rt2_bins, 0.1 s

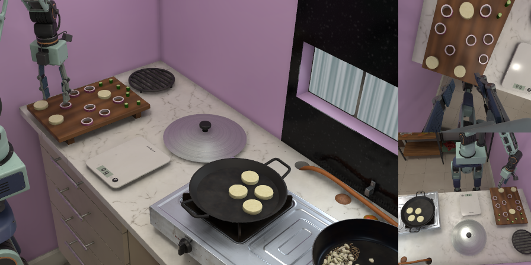R 349 273 158, 0 -1 -100, 58 -81 1, 59. Base. Camera -231 -1235 1101, 50 65 -57, 80 -60 2

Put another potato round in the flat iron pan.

0 128 131 117 128 128 129 145 128 128 128
